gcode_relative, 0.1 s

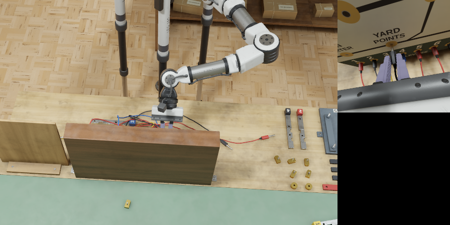R 491 -556 143, 44 -56 -70, -78 -62 0, 14. Base. Camera 1041 -1205 1596, -36 43 -83, 74 67 3

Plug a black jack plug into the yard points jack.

G91 G1 X2.9 Y-4.3 Z0.0 A-0.2 B0.1 C0.0 S0.0
